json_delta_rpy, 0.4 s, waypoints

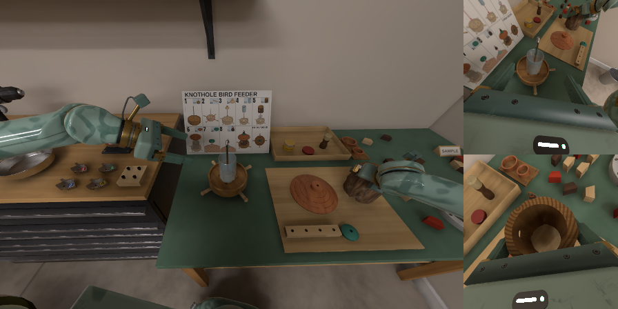R 576 -414 107, 62 -34 -70, -48 -88 0, 106. L 451 206 261, 43 -71 -56, -86 -51 -2, 100. Base. Camera 149 15 553, 71 13 -70, 18 -98 0

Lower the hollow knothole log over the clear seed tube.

{"right": {"position": {"x": -4.7, "y": 93.5, "z": 77.8}, "rotation": {"roll": 0.0, "pitch": -0.1, "yaw": 25.1}, "grip": 0.87}, "left": {"position": {"x": -0.7, "y": 0.5, "z": 0.3}}}
